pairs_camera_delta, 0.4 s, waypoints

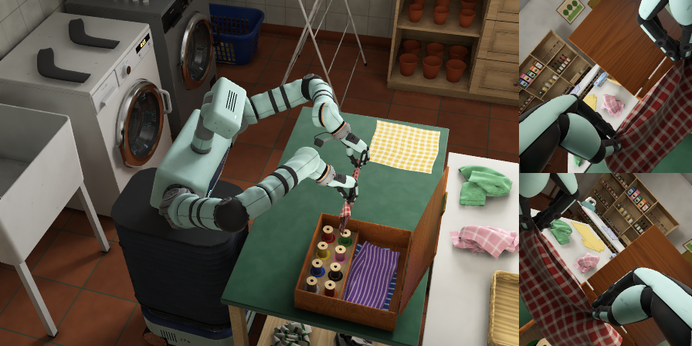R 271 76 1793, 25 71 66, 96 -8 -27, 0, tips 13 34 105, 20 41 105, 3 39 106. L 321 -25 1892, 22 76 61, -86 -14 49, 0, tips 14 -27 104, 17 -39 104, 2 -38 105. Base. Camera 1550, -5 -72 -69

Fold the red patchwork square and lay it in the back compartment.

R: position x=+0 y=+0 z=+0 rotation rx=-0.1 ry=-0.1 rz=+0.2 thumb thumb_x=+2 thumb_y=+22 thumb_z=-10 index index_x=-4 index_y=-14 index_z=-7 middle middle_x=+1 middle_y=-7 middle_z=-4 | L: position x=+1 y=-1 z=+1 rotation rx=-0.1 ry=+0.1 rz=+0.1 thumb thumb_x=+2 thumb_y=-18 thumb_z=-6 index index_x=+0 index_y=+12 index_z=-6 middle middle_x=+2 middle_y=+6 middle_z=-3 | base forward=+0 left=+0 turn_left=+0.0
